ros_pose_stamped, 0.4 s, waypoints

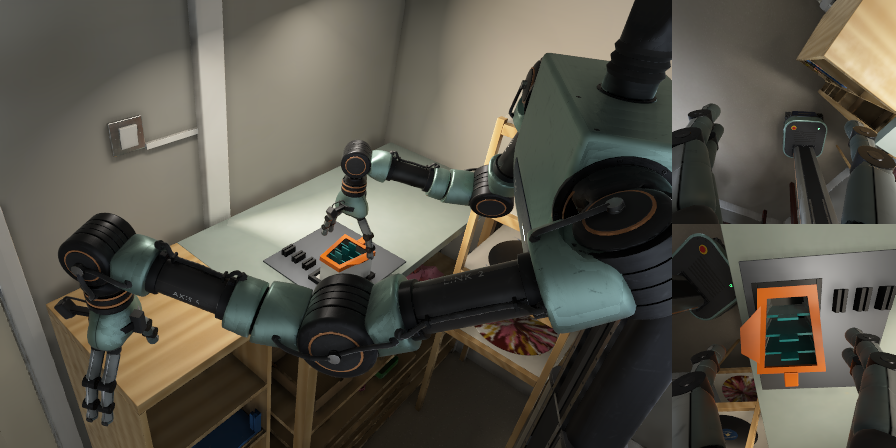R 417 -363 136, -2 0 -100, 86 -50 -1, 126, tips 0 -72 145, 12 71 146, -12 71 146. L 657 238 261, 0 0 -100, 0 -100 0, 126, tips 0 75 145, 12 -74 147, -12 -74 147. Base. Camera 301 674 904, 12 -81 -57, -98 -20 9
right_pose: {position: {x: 0.4170, y: -0.3630, z: 0.1363}, orientation: {x: -0.867, y: -0.498, z: 0.007, w: 0.004}}
right_gripper: {position: 0.1261}
right_thumb: {thumb_x: 0.0000, thumb_y: -0.0723, thumb_z: 0.1452}
right_index: {index_x: 0.0115, index_y: 0.0714, index_z: 0.1464}
right_middle: {middle_x: -0.0115, middle_y: 0.0713, middle_z: 0.1461}
left_pose: {position: {x: 0.6572, y: 0.2377, z: 0.2611}, orientation: {x: -1.000, y: 0.000, z: 0.001, w: 0.001}}
left_gripper: {position: 0.1261}
left_thumb: {thumb_x: 0.0000, thumb_y: 0.0751, thumb_z: 0.1454}
left_index: {index_x: 0.0115, index_y: -0.0741, index_z: 0.1465}
left_middle: {middle_x: -0.0115, middle_y: -0.0741, middle_z: 0.1465}
base: {forward: 0.0000, left: 0.0000, turn_left: 0.000}

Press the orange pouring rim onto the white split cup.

right_pose: {position: {x: 0.4077, y: -0.3772, z: 0.1943}, orientation: {x: -0.866, y: -0.500, z: 0.007, w: 0.008}}
right_thumb: {thumb_x: 0.0000, thumb_y: -0.0730, thumb_z: 0.1452}
right_index: {index_x: 0.0115, index_y: 0.0714, index_z: 0.1465}
right_middle: {middle_x: -0.0115, middle_y: 0.0720, middle_z: 0.1461}
left_pose: {position: {x: 0.6571, y: 0.2377, z: 0.2613}, orientation: {x: -1.000, y: 0.000, z: 0.001, w: 0.000}}
base: {forward: -0.0001, left: 0.0000, turn_left: 0.000}
